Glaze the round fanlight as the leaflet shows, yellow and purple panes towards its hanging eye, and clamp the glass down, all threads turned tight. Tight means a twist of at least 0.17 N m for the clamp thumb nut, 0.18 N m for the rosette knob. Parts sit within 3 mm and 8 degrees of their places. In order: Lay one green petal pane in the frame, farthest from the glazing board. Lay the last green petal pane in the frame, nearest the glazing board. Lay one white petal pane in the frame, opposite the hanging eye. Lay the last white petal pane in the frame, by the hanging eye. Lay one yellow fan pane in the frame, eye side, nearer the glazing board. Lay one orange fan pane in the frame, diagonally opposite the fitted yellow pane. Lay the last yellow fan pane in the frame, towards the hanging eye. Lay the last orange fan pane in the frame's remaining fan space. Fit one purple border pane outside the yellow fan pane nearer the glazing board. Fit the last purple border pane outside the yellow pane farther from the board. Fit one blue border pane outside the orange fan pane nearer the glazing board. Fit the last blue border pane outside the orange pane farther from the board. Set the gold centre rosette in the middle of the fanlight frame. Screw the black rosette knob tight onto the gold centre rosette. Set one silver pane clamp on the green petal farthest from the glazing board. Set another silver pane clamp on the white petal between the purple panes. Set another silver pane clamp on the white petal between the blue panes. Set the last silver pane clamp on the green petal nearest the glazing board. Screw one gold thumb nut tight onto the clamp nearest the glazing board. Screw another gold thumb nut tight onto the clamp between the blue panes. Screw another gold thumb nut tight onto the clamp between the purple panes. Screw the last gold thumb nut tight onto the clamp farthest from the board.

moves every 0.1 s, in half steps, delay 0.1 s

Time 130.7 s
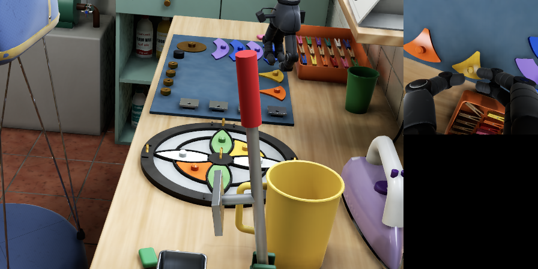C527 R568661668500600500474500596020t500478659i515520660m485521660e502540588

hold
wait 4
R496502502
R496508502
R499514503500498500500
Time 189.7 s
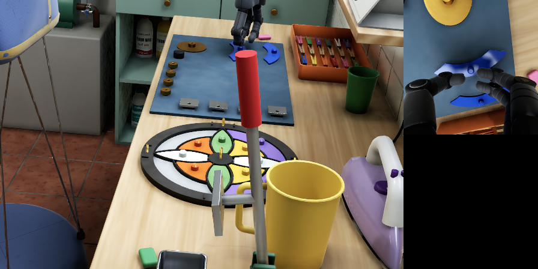C527 R546661712500600500542500591020t500478658i515521660m485521660e505538618

R498506501
R498514501
R498518501
R496518502
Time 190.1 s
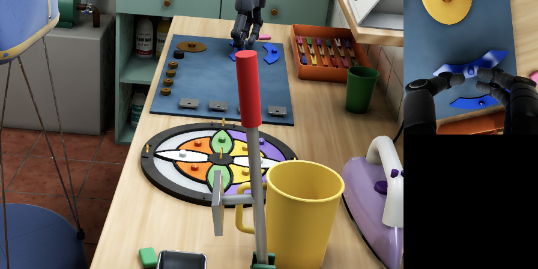C527 R546664712500600500542500591020t500478658i515521660m485521660e506539618

R496512502
R498508501
R499504503
hold
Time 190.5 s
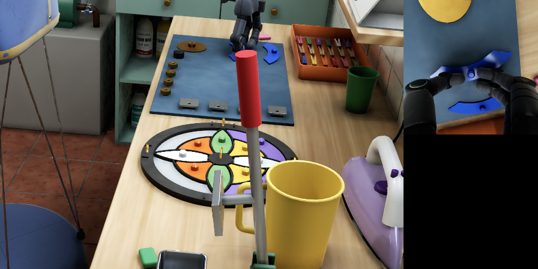C527 R546667712500600500542500591020t500478658i515521660m485521660e506542618

R498498501
Rt500504500i500496500m500496500
Rt500505500i500495500m500495500
Ri500495500m500495500
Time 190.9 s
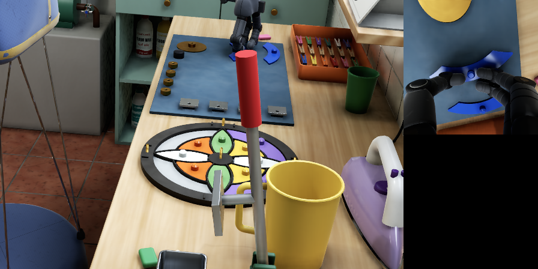C527 R546667712500600500542500591017t500479658i515519660m485520660e507542618

Rt500504500i500495500m500495500
Rt500503500i500495500m500495500
Rt500503500i500499500m500495500
Rt500498500m500495500
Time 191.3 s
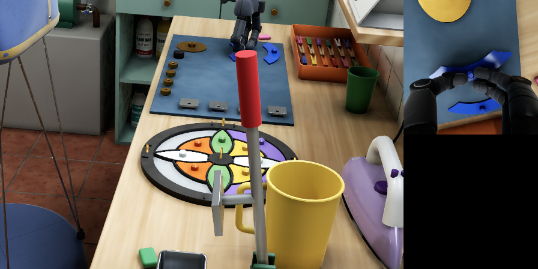C527 R546667712500600500542500591008t500483659i515515661m485514660e507542618

Rm500495500
Rt500500499i500498499m500500499
Rt500504499i500497499m500499499
Rt500506498i500495498m500499498
Rt500503499i500497499m500499500
